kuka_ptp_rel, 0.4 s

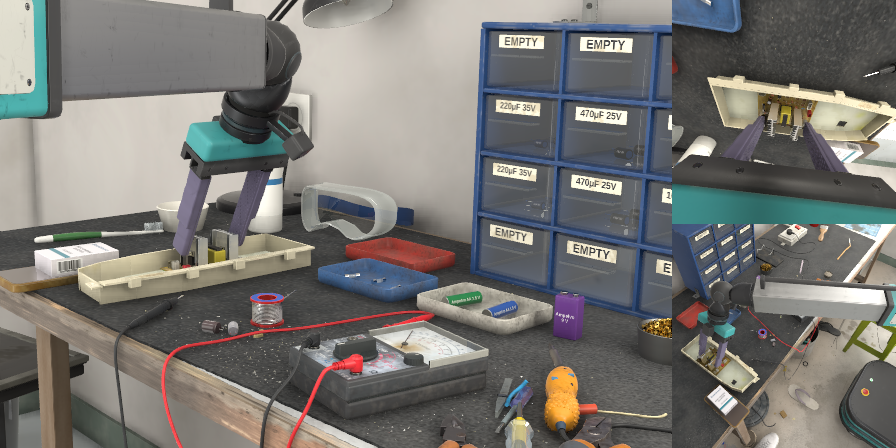R joints -30 88 365 24 -74 -63, 815 569 44, 0 46 -89, -100 0 0, 72. Torso joints 552. Camera 113 -454 324, 65 73 -21, 75 -67 1

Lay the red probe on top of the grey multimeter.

PTP_REL {A1 0.15, A2 1.84, A3 -4.5, A4 -0.87, A5 -1.42, A6 1.62}
